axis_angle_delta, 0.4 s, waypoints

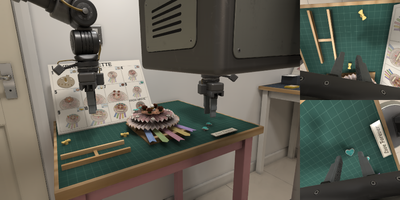R 377 -202 56, 0 0 -100, -97 26 0, 38. L 458 223 121, 1 0 -100, 97 -25 1, 26. Base. Camera -167 301 279, 89 -41 -22, -43 -90 -5

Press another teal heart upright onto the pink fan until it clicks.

right position: 0.0 0.0 0.0
left position: -0.6 1.3 0.2; rotation: 0.03 0.13 0.99 4.8
base: 0.1 0.0 0.0
